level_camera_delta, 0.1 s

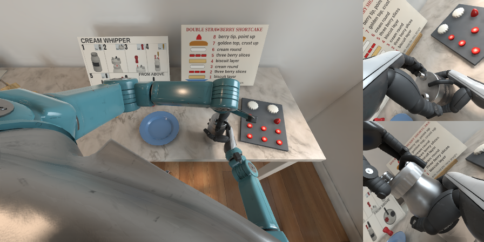R 118 553 333, -85 4 52, 52 1 85, 33, tips 15 21 122, 21 74 123, 4 64 123. L 145 480 316, -4 99 -14, -33 -14 -93, 74, tips 15 -2 125, 24 -91 126, 7 -91 125. Base. Head 30 57. Camera 637, 0 84 54, 100 0 0

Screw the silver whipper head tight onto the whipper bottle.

R499501500500500500485t501531492i499483497m501485494 L500500500500500500497t500498500i500502500m500503500 B500500500
